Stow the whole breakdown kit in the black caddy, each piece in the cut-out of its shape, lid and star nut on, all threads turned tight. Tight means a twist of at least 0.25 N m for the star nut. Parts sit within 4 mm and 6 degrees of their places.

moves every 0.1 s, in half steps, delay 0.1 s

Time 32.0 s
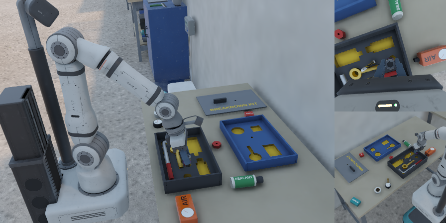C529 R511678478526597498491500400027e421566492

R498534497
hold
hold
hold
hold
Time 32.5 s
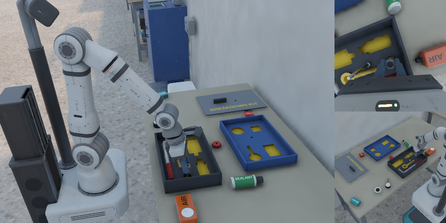C529 R511684477526597497489500401027e427566490

R500504500
R500508500
R500512500
R500512500
R500510500
R500508500
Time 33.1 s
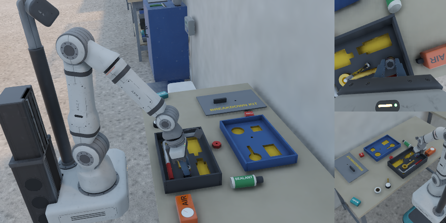C529 R511686477526597497489500401027e429566490

R500506500
R498508501
R498510501
R499510498
R499510498
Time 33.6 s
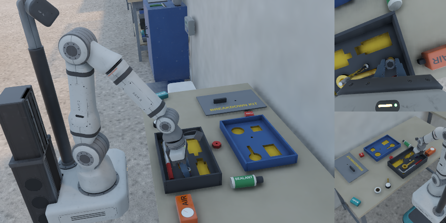C529 R511689477526596497489500401027e431567490

R500508500
hold
hold
hold
R500500500500500500510
R500500500500500500507
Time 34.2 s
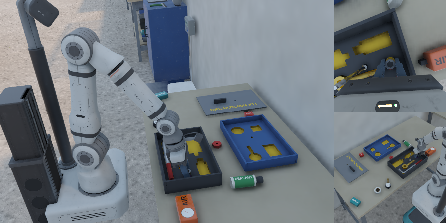C529 R511691477526597497489500401027e432567490

hold
hold
hold
hold
R500478500
R502458499
